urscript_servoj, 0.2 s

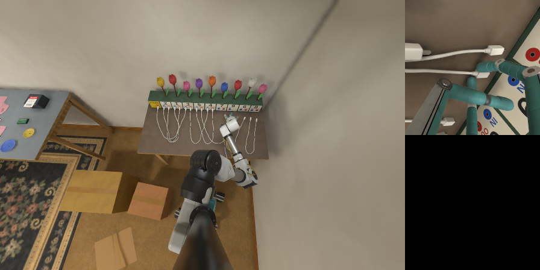R joints -43 4 60 111 14 -55 37, -42 -769 858, 10 -64 -77, 12 -76 64, 42, tips 0 54 154, 13 7 197, -13 6 198. Torso joints 490. Base. Head -72 66. Camera -12 -66 1992, 13 -38 -91, -95 -31 0
servoj([-0.7487, 0.0611, 1.0419, 1.9450, 0.2489, -0.9625, 0.6522])
rq_move(193)
set_thumb([0.000, 0.054, 0.154])
set_index([0.013, 0.007, 0.197])
set_middle([-0.013, 0.006, 0.198])
set_torso([0.490])
set_base([0.000, 0.000, 0.0000])
set_head([-1.2604, 1.1510])

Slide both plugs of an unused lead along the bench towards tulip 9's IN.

rq_move(187)
set_thumb([0.000, 0.053, 0.154])
set_index([0.016, 0.009, 0.199])
set_middle([-0.016, 0.009, 0.199])
set_base([0.000, 0.000, -0.0001])
